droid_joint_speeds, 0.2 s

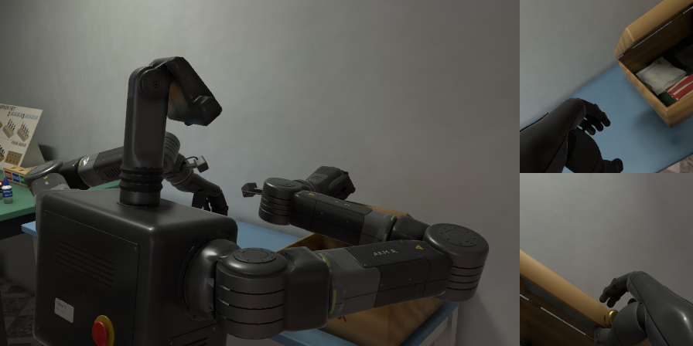R joints 96 31 -77 134 9 -105 81, 514 -63 269, 73 0 -68, 68 0 73, 35, tips 15 22 124, 24 72 125, 6 72 125, -10 40 66, -22 39 59. L joints 93 69 -62 136 72 -87 67, 423 226 176, 0 -10 -99, -100 0 0, 52, tips 15 -13 124, 21 -80 126, 4 -81 126, -13 -81 122, -27 -82 109. Torso joints 176. Base. Camera -436 -654 615, 74 62 -25, 64 -77 -1

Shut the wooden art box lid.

[-0.12, 0.01, -0.19, 0.17, -0.36, -0.09, 0.09, 0.65, 0.000, 0.000, 0.000, 0.000, 0.000, 0.000, 0.000, 0.000, 0.000, 0.000, 0.000, 0.000, 0.000, 0.000, 0.000, 0.00, 0.00, 0.00, 0.00, 0.00, 0.00, 0.00, 0.45, 0.000, 0.000, 0.000, 0.000, 0.000, 0.000, 0.000, 0.000, 0.000, 0.000, 0.000, 0.000, 0.000, 0.000, 0.000, 0.000, 0.000, 0.000, 0.00]
